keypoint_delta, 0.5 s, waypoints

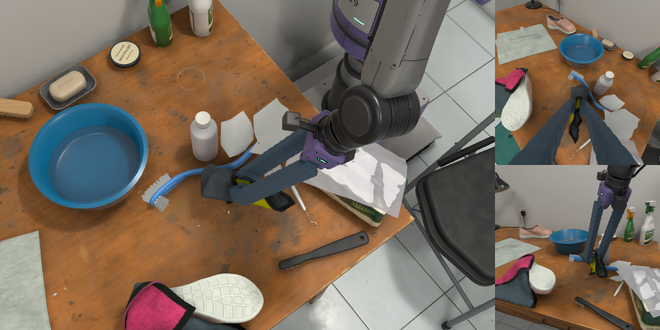R 30 1035 448, -43 90 11, 27 1 96, 10. Camera 1153, 3 90 43, 100 -3 0

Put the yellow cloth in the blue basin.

R335432536501497470487499462
